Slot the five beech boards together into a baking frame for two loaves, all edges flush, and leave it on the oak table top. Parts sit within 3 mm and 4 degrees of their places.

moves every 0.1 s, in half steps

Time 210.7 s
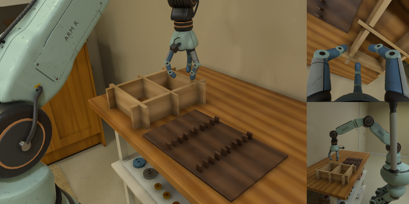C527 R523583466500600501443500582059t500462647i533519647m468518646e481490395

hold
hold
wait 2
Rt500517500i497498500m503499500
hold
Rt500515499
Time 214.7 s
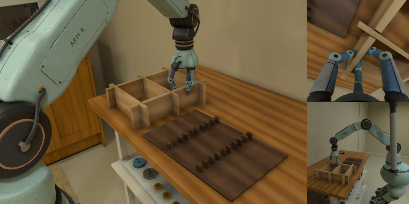C527 R523598465499600499444500583021t500488647i518512646m482513647e484497399

hold
hold
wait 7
Rt500488499i510506500m490506500
Rt500490497i509505498m491505498
Rt500490497m492505498
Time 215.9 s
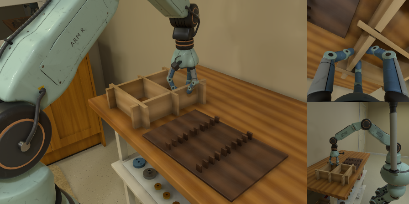C527 R523598466499600499444500583037t500480645i525516645m475516645e484497400

Rt500494500i508505500m492505500
Rt500500502i504502502m496501502
Rt500503502i502500502
Rt500504501
Rt500503500
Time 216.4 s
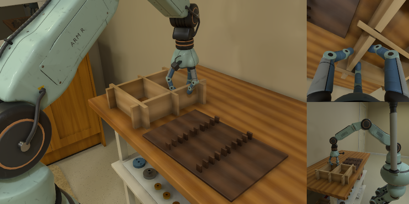C527 R523598466499600499444500583043t500480646i530518647m470518647e484497399

Rm500499500
hold
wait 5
R501490498t500482500i503501500m497502500
R501478498
R500458500
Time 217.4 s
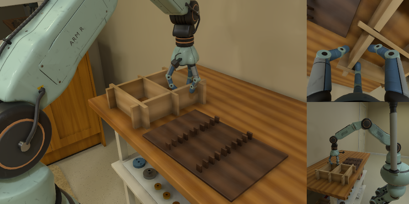C527 R524594465499600499444500583056t500465647i532518647m468519647e484496399

R498440499503500499500t500495500
R497426497512500492500
R495422492520500486500
R489426483526500482500
R483434476529500481500
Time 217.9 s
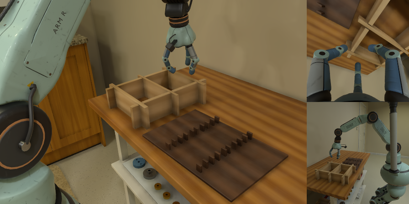C527 R522575463510598516444493582059t500463647i532519647m467519647e477481387

R478444468529500481500
R474450462529500481500
R470456456529500481500
R467460453527500480500
R467464453524500483500
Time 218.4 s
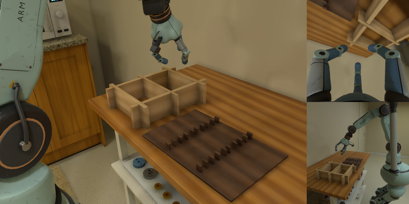C527 R515562453528587540442482579059t500463647i532519647m467519647e464465364

R469468458520500488500
R478476468512500492500
R486486480506500496500
R495494492
hold
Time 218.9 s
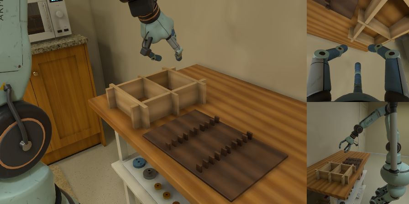C527 R511558447532582548441478577059t500463647i532519647m467519647e457461352

hold
hold
hold
hold
hold
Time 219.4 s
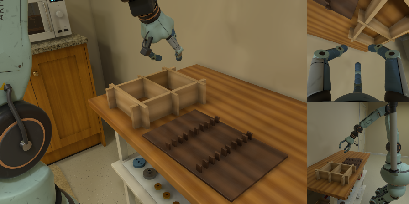C527 R511558447532582547441479577059t500463647i532519647m467519647e457461352

hold
hold
hold
hold
hold
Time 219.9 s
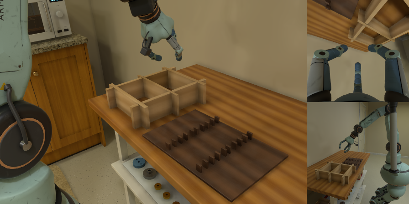C527 R511558447532582547441479577059t500463647i532519647m467519647e457461352

done
